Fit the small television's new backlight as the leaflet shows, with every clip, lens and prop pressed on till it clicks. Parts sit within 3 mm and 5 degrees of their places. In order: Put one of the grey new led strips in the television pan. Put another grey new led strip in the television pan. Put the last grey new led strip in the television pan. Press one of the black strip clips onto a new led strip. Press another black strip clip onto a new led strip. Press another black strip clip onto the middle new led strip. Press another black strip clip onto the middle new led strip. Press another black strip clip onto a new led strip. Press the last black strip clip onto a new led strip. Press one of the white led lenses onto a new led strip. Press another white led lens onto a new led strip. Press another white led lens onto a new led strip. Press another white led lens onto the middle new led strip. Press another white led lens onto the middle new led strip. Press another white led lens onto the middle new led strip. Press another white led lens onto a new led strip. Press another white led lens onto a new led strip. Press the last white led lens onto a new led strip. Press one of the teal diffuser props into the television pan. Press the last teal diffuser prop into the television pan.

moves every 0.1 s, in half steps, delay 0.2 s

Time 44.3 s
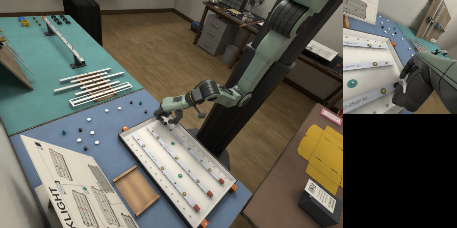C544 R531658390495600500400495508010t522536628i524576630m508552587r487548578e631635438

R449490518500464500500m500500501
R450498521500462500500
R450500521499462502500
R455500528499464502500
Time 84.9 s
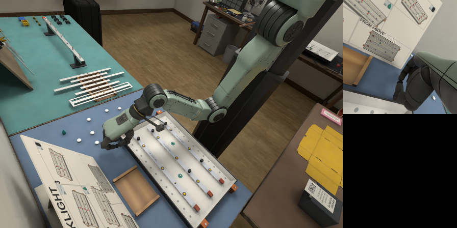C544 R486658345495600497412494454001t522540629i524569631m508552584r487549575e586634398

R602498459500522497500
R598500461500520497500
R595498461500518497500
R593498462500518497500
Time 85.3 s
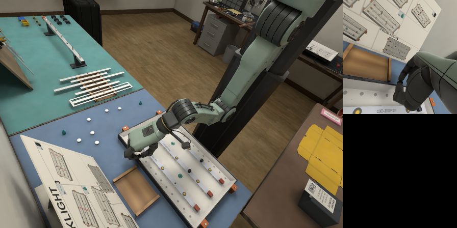C544 R509657336494600499405494470001t522540629i524569631m508552584r487549575e599635403

R594500463500518497500
R590500465500512497500
R584500465
R565502473
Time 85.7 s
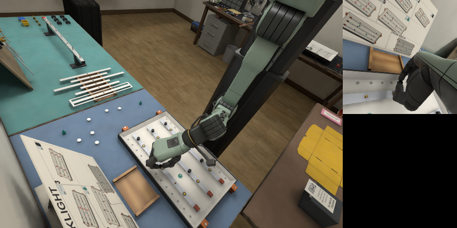C544 R530656328494600499402494484001t522540629i524569631m508552584r487549575e602635406

R543504481
R523506490
R508502496501500498500
R501500498
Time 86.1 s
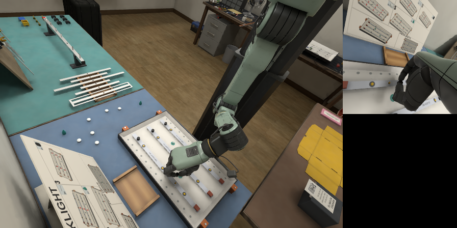C544 R544657323494600499401494486001t522540629i524569631m508552584r487549575e602635407

hold
hold
R498506493t501502499i501497498m500500499r500500499
R494512482m500500498
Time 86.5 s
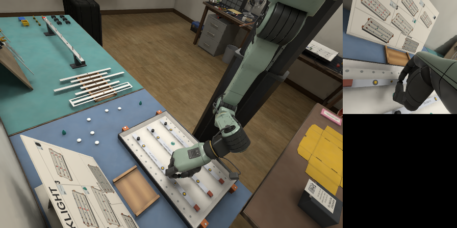C544 R545657322495600500401495486001t522540629i524569631m508552584r487549575e602635406

R494518479t501503499r500501498
R495522483m500500498
R498520490r500500498
R500518497
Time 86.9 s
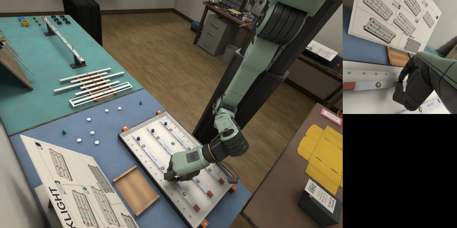C544 R544659319495600500401495486001t523540628i525568630m508552583r487549574e601635404

R500514500
R500512500
hold
R500504500
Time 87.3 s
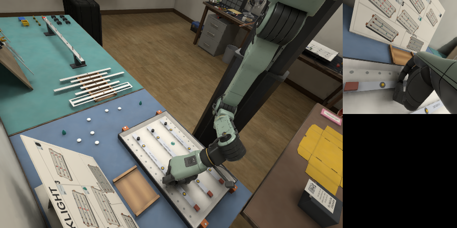C544 R544663318495600500401495486001t523541628i525568630m508552581r487550572e601635404

hold
hold
R500500500
hold
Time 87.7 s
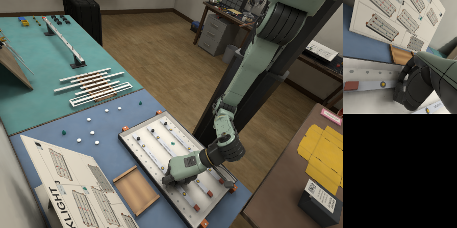C544 R544664318495600499401495486000t523541628i525568630m508552581r487549572e601635405

hold
hold
R500500500
hold
hold
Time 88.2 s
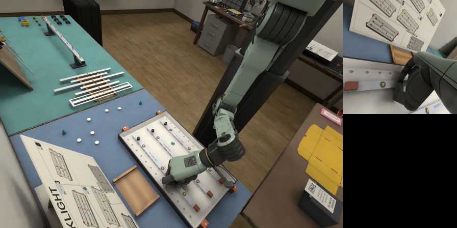C544 R544664318495600500401495486000t523541628i525568630m508552581r487549572e601635405

hold
Rt500502500
R500502500t500501500i500499500
R500504500t500499500i500501500
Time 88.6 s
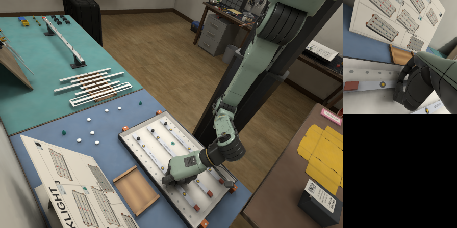C544 R544664318495600500401495486000t523541628i525568630m508552581r487549572e601635405

hold
Rt500499500i500501500
Rt500499500i500501500
Rt501497500i500502500
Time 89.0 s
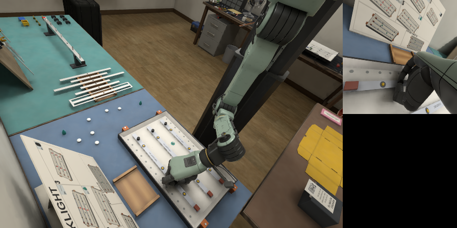C544 R544664318495600500401495486002t522540628i525570630m508552581r487549572e601635405

Rt501495500i500503500
hold
Rt500496501
hold
hold
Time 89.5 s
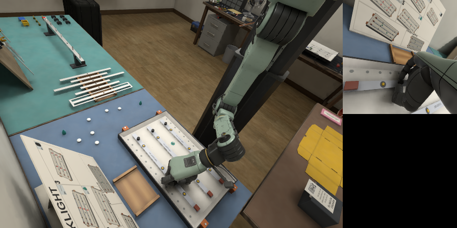C544 R544664318495600500401495486007t523536628i525572630m508552581r487549572e601635405

R500498500t500499500
R500496500t499500500
Rt500501500
R500496500t500503500i499502500m500500504r500499504
R500496500t500500501i499500501m499500508r500499508
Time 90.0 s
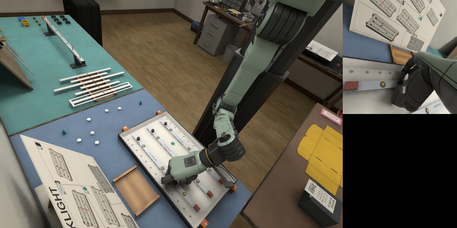C544 R544664318495600500401495486009t523534628i525573630m508552581r487549572e601635405

Rt500503501i500496501
Rt499505500i500495500
Rt500505500i501494500
Ri501494500
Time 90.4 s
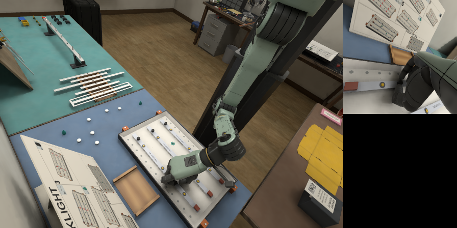C544 R544663318495600500401495486007t523536629i524573631m508552588r487548579e601635404

Rt500498500i500499500
Rt500501499i500498498m500500499r500500499
Rt500502498i500498497m500500496r500500496
Rt501504499i501495498
Rm500500496r500500496
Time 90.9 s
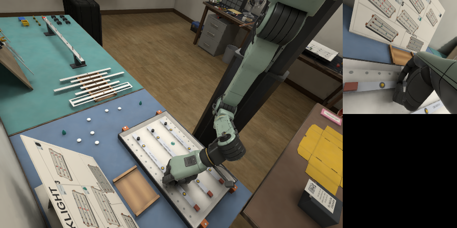C544 R544663318495600500401495486002t522539629i524568631m508552589r487548580e601635404

Rm500500496r500500497
Rt500503499r500500497
Rm500500496r500501497
Rr500501497
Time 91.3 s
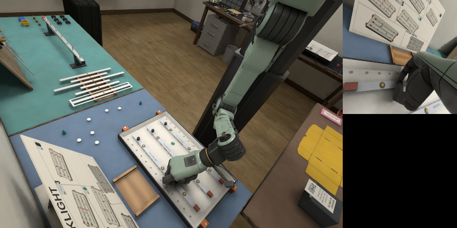C544 R544663318495600500401495486001t522540629i525568631m508552584r487549574e601635404

hold
Rm500501498r500501498
hold
R501502498
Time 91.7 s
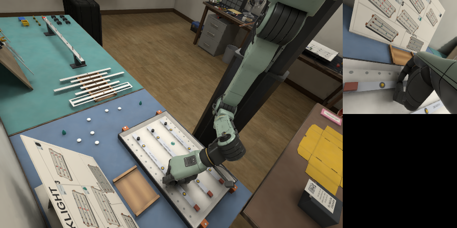C544 R544663318495600500401495486001t522540629i525568631m508553579r487550570e601635404

hold
R500504500
hold
R502506501
hold
R500508500
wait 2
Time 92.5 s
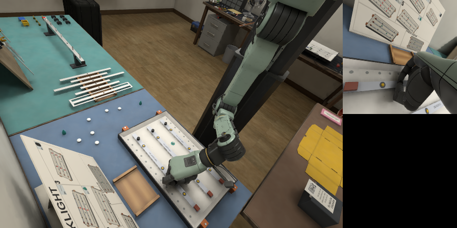C544 R544663318495600499401495486001t522541628i525568631m508553578r487550570e601635405

R503504500i500497499
R502502501t500501500i500499500
R500500500t500499500i500499500
R500498500i500501500
Rt500499500
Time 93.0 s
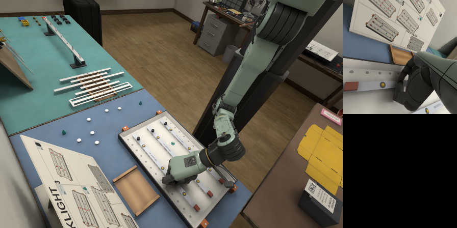C544 R544663318495600499401495486001t522540628i525568631m508553578r487550570e601635405

R500498500t500499500
R502496501t500497500i500502500
R500492500t500494500i499507499m500500502r500499502
R497484500t500496500i499509499m500499506r500499506
R489474504t500499500i499506499m500499508r500499507
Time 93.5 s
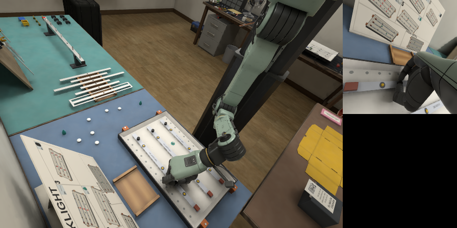C544 R544663318495600500401495486004t522538628i524570631m508553578r487550570e601635404

R462472513498500499500t501502500i500501500m500500507r500499506
R431474524m500500505r500499504
R410482532496502499500
R400490535494504501500m500500502r500500502
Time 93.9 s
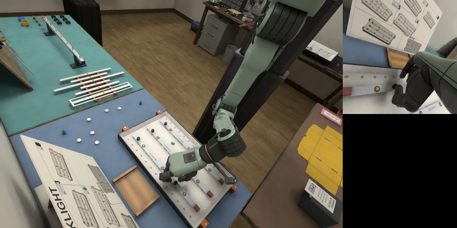C544 R540658319495600499401495486011t522535628i523578630m508552586r487549577e600635403

R396494537494502501500
R396498537494502501500
R394500535494504501500
R392500531494504501500
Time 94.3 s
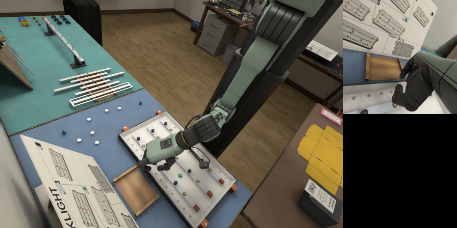C544 R519655327497600496401497487009t523537628i524577630m508552589r487548580e597635400

R392500529494502501500
R392500526494502501500
R392498523494504501500
R391498520494504501500
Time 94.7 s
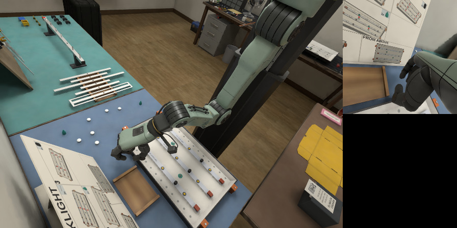C544 R495655334499600491401498489009t523537628i524577630m508552589r487548580e588634395

R389500516494504501500
R389500513494502501500
R390500509494502501500
R390500506494504501500
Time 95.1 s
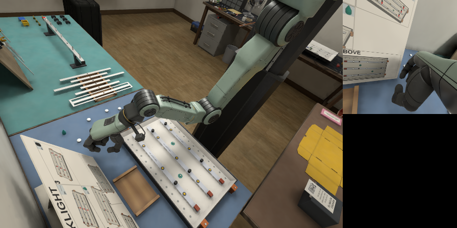C544 R471655338500599487400498491009t523537628i524577630m508552589r487548580e572630390

R390500506493504502500
R390498506493504502500
R397500504494502501500
R402504503494502501500
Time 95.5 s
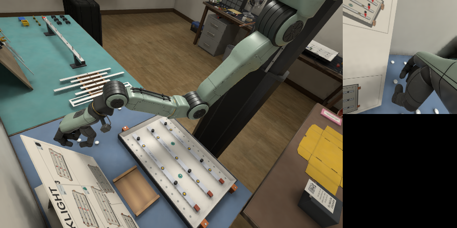C544 R447655340500598483400499493009t523537628i524577630m508552589r487548580e554622387

R412508504
R425512501
R440518501
R464524500
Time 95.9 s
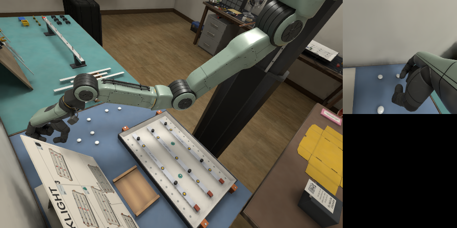C544 R425656341501598479400500494009t523537628i524577630m508552589r487548580e536609385

R484524497
R497516497
hold
hold
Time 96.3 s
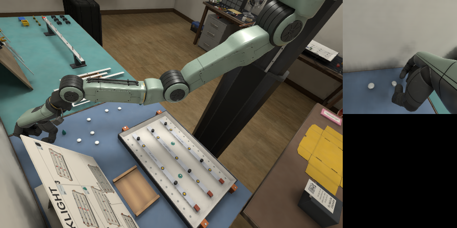C544 R416661342501598479400500494009t523537628i524577630m508552589r487548580e528601384

hold
R495510491
R491520482
R493528484
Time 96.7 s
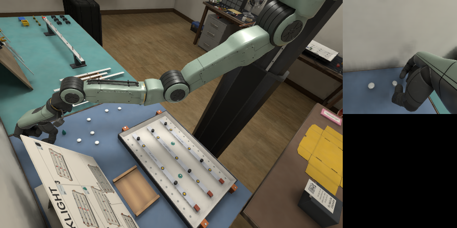C544 R416661342500598479400499494009t523537628i524577630m508552589r487548580e528601384

R496528492i500499500
R500524497t499504500i500495500
R498514499
R500506500i501495500
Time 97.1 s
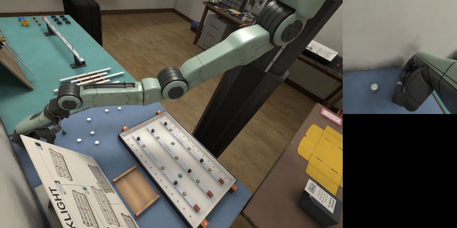C544 R414667339500598479400499494009t523537628i524577630m508552589r487548580e525597382

Ri500495500
Rt500498501i500500501
Rt500498500i500499499m500500499r500500499
Rm500500497r500500497
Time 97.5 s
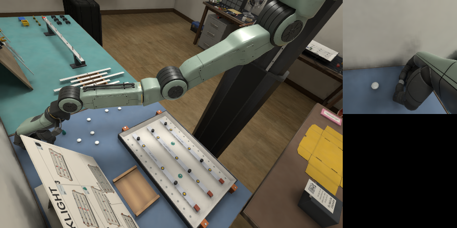C544 R414669339500598479400499494003t522540628i524571631m508552589r487548580e525597382

R500504500t500501500i500497499m500500496r500500496
Rm500500496
R500502500i500498500r500501498
R500500500r500501498
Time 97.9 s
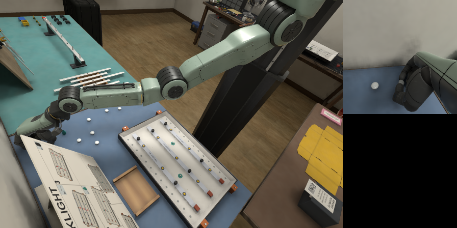C544 R414669339500598479400499494003t522539628i524570630m508553587r487548577e524596382

R502490501
R506478502
R522474505r500500501
R538476510
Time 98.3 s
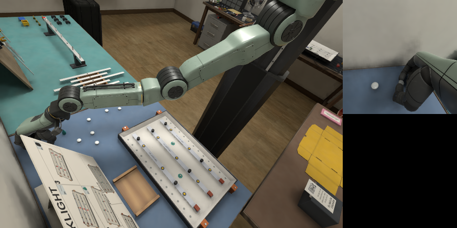C544 R414668339500598479400499494003t522539628i524570631m508553584r487549574e525597382

R548480513500498500500
R557484515500496500500m500500501
R566490520501494498500
R575492522500494497500
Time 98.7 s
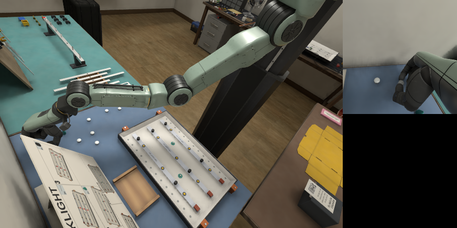C544 R421662341499598479400498494003t522539628i524570631m508553584r487549575e534607384

R586492523500492497500
R596494524500490497500
R601494518501490498500
R603496509500490497500
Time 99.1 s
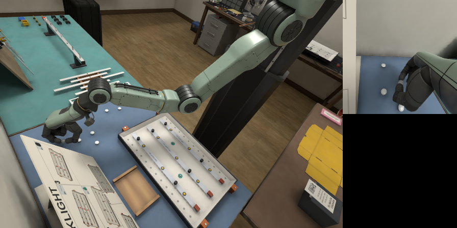C544 R438660346500598479401498490003t522539628i524570631m508552585r487549575e549619389

R602496500500490497500
R602496492500492497500
R602498485500492497500
R601498476500490497500
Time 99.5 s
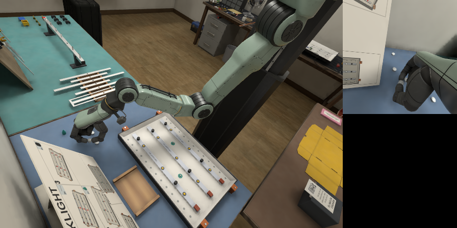C544 R460659348502598479401498483003t522539628i524570631m508552585r487549575e567629394

R599498469501490498500
R599498464501490498500
R597498460500490497500
R595498459500490497500
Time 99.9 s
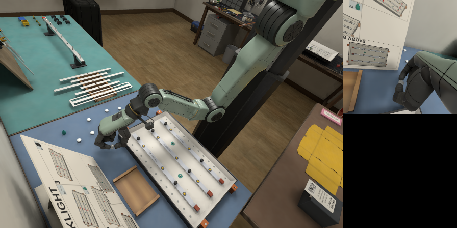C544 R483658343503598480403498477003t522539628i524570631m508552585r487549575e584633398

R597498460498490499500
R597498460498490499500
R595498459500490497500
R595498459500492497500
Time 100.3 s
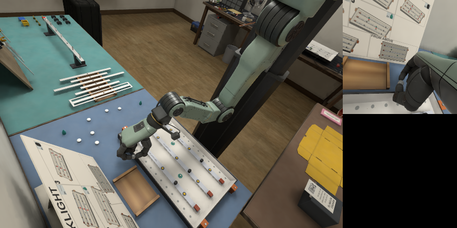C544 R504657335504598480404498471003t522539628i524570631m508552585r487549575e596635402

R595498459498492499500
R595498459498490499500
R595498459500492497500
R591498460500494497500
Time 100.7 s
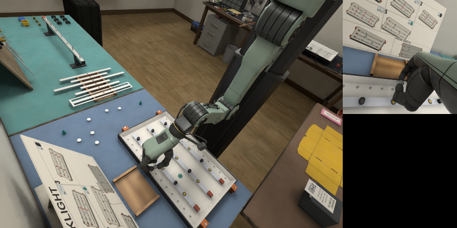C544 R525657326505598481406498465003t522539628i524570631m508552585r487549575e604635408

R583500464
R571502470
R549504478
R530504485
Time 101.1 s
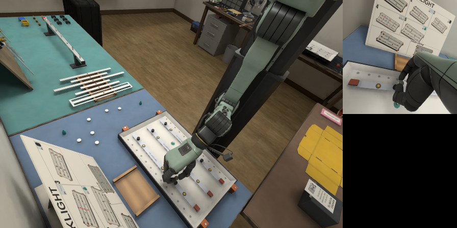C544 R545656317506598481408498461003t522539628i524570631m508552585r487549575e606635414

hold
hold
R500500500
hold
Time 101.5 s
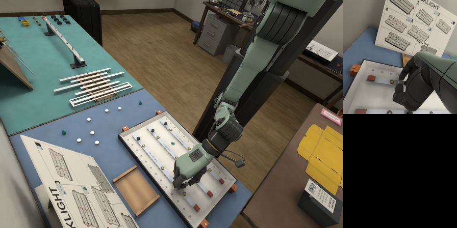C544 R553657314507598481408499461003t522539628i524570631m508552585r487549575e605635415

R501502496t501502499
R500506487m500500499
R501510480t501503499
R502514476r500500499
